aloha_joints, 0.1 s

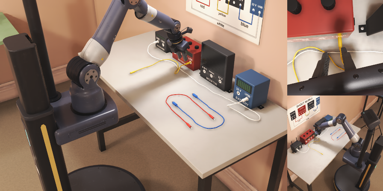R joints -10 50 75 1 33 -3, 650 110 884, 36 7 -93, 21 -98 0, 30. Torso joints 495. Base. Camera -346 -1253 1797, 40 72 -56, 86 -51 -5
[-0.180, 0.867, 1.313, 0.016, 0.581, -0.046, 0.28, 0.495, 0.000, 0.000, 0.000]

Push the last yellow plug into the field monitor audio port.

[-0.169, 0.837, 1.368, 0.213, 0.577, -0.464, 0.28, 0.495, 0.000, 0.000, 0.000]
